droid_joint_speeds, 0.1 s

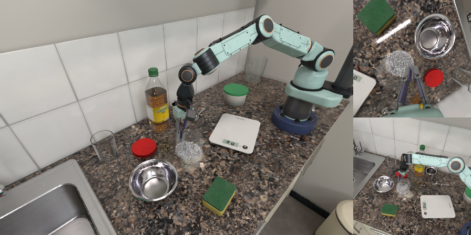R joints 29 62 34 55 42 48 57, 527 -161 1045, 20 1 -98, 94 -30 19, 4. Camera 812 175 1432, -52 -63 -58, -75 66 -4

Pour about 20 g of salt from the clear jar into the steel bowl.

[0.29, -0.04, 0.52, 0.21, -0.04, -0.63, 0.31, 0.99]
